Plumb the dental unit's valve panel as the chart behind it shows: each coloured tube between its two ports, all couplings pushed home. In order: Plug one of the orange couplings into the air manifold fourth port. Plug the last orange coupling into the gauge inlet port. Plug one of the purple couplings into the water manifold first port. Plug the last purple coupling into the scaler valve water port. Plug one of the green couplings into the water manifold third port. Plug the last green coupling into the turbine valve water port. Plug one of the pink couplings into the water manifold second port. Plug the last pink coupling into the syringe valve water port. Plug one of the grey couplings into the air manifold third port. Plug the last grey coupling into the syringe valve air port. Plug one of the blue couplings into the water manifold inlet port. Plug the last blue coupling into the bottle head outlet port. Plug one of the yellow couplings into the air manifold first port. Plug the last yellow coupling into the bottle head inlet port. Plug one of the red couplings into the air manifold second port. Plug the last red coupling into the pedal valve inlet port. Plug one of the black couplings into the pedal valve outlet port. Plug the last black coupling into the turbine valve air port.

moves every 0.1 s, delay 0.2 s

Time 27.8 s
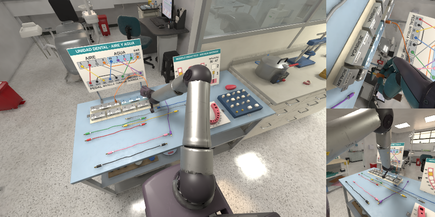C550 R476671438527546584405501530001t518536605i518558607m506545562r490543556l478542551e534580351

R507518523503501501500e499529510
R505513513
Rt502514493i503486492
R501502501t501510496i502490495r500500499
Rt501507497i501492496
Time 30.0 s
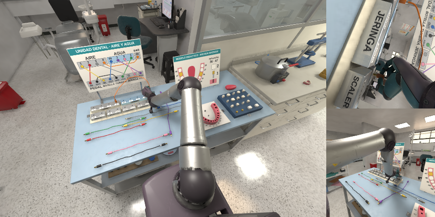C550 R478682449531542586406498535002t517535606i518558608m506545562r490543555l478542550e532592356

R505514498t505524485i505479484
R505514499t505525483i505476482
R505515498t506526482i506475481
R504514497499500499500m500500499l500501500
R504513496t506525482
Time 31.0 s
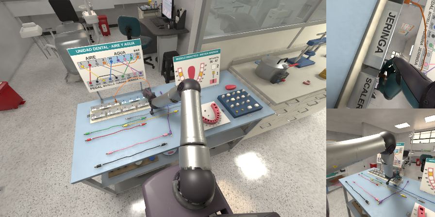C550 R479686449531541586406497535000t515538604i518559607m506545562r490543556l478542551e532596357

hold
hold
hold
R501499499500500500500
hold
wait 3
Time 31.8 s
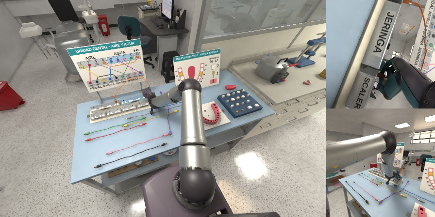C550 R479685449531541586406498535000t516538605i518559607m506545562r490543556l478542551e533595356

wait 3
Rt504518489i504481488
Rt501506497i501493497
Rt500499500i500501500
Rt500497500i500503500
Rt500495500i499504500m500500501
Rt501493501i499505499m500499505r500500503l500500503
Rm500499506r500498506l501498505
Rt501497501i500502500m500500506r500499504l501496504
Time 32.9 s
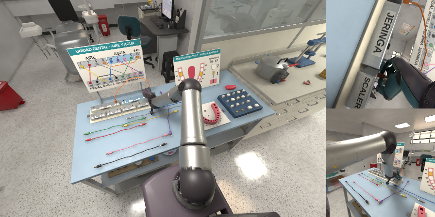C550 R479685449531542585406498535008t516532605i518564608m506545564r490543557l478542552e533595356

R500498498m500500506r500498505l501498504
R498495493t501500500i500499500m500499505r500498504l500499504
R495489486i500499500m500499504
R493479477500501500500r500500502
R492468473498503502500
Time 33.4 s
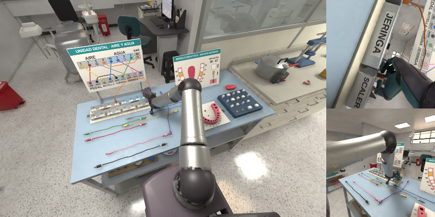C550 R478684447531542585406498535011t517529606i517565608m507544573r490540565l479539559e532594356

R495463475492511509500
R498462480487519516500e494459484
R502464486483527521500e492462483
R506467491481531523500t500498500i500501500e491466483
R510470496482533523500e490472485
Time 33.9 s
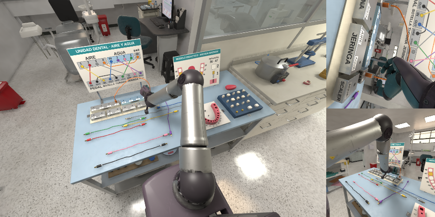C550 R476673438537552577412492548010t517529606i517565608m507543574r490540566l479539560e531581352

R515473500484535523500t500499500i500501500e493479488
R520479505486537523500
R524484508488538523500
R527491512491538523500
R529497513495538522500
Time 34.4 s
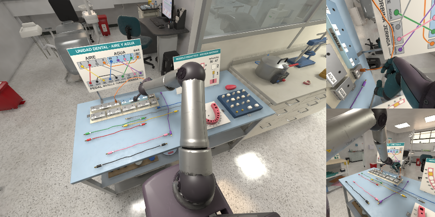C550 R483662437542582538455483588012t517527606i518566608m507544574r490540566l479539560e528570346

R529502514498538523500
R528505514501538523500
R527509514503538524500
R524513513506537525500
R522516512508535526500
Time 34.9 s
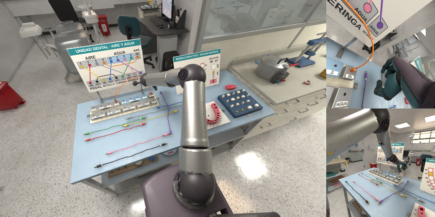C550 R493663442528595516507481598012t517527606i518566608m507544574r490540566l479539560e530573348

R520518511510534527500
R518520510511532528500
R515521509511529528500e514518507
R511521507511526527500
R509520505510522525500
